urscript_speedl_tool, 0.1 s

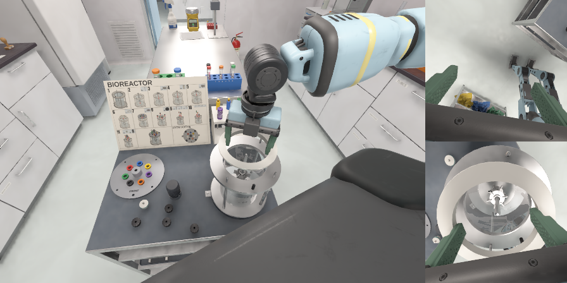R 95 354 314, 0 100 0, 96 0 -29, 97. L -470 231 -57, 0 100 0, 90 0 45, 110. Base. Head -26 47. Camera 618, 0 74 68, 100 0 0

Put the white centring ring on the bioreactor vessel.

speedl(in_tool([0.000, 0.000, 0.000, 0.00, 0.00, 0.00]), a=5) # right
rq_move(22) # right
speedl(in_tool([0.000, 0.000, 0.000, 0.00, 0.00, 0.00]), a=5) # left
rq_move(0) # left
set_base([0.000, 0.000, 0.00])
set_head([0.00, 0.00])
